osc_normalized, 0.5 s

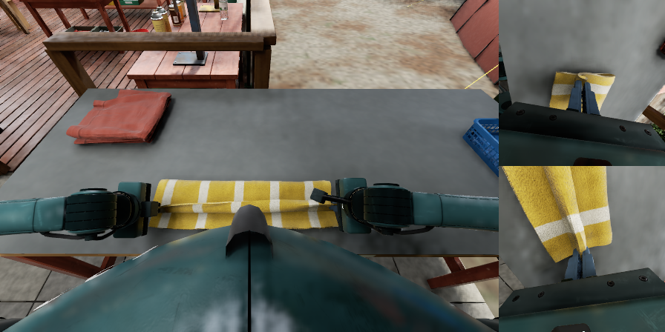R 350 -219 821, 47 -1 -88, 88 1 47, 5. L 343 245 817, 47 -1 -88, 88 0 47, 4. Base. Head 0 52. Camera 104 0 1299, 61 0 -79, 0 -100 0

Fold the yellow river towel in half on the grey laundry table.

[0.001, -0.004, -0.005, -0.011, 0.073, 0.000, 0.21, -0.004, 0.003, 0.000, 0.011, 0.072, 0.012, 0.20, 0.000, 0.000, 0.000, 0.000, 0.000]
